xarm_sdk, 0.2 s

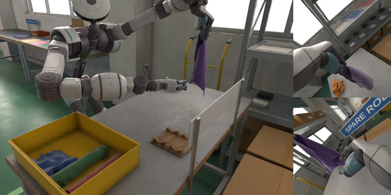R 817 63 1028, 2 98 -18, 100 -2 -1, 30, tips 21 33 153, 30 83 155, 6 84 155. L 868 209 1273, 0 0 -100, -26 -97 0, 0, tips 20 -50 154, 32 -63 155, 5 -62 154. Base. Camera 1385 -961 1465, -56 71 -42, 78 62 1
right.set_servo_cartesian([816.8, 63.0, 1027.6, -177.5, -79.3, 86.2])
right.set_gripper_position(214)
right.move_thumb(21.2, 33.0, 153.3)
right.move_index(29.8, 83.1, 154.8)
right.move_middle(5.8, 83.6, 154.9)
left.set_servo_cartesian([867.6, 209.2, 1273.1, 179.9, 0.1, -14.8])
left.set_gripper_position(0)
left.move_thumb(20.0, -50.4, 153.5)
left.move_index(32.1, -63.3, 155.2)
left.move_middle(5.2, -62.4, 153.9)
base.move(0.0, 0.0, 0.0)

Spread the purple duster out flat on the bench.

right.set_servo_cartesian([821.4, 65.3, 1024.2, -178.8, -81.1, 88.6])
right.move_thumb(21.4, 33.1, 153.3)
left.set_servo_cartesian([867.3, 209.2, 1273.3, 179.9, 0.1, -14.8])
left.move_thumb(24.7, -81.6, 140.2)
left.move_index(28.0, -41.1, 145.3)
left.move_middle(6.4, -53.8, 149.1)
base.move(0.1, 0.0, 0.0)
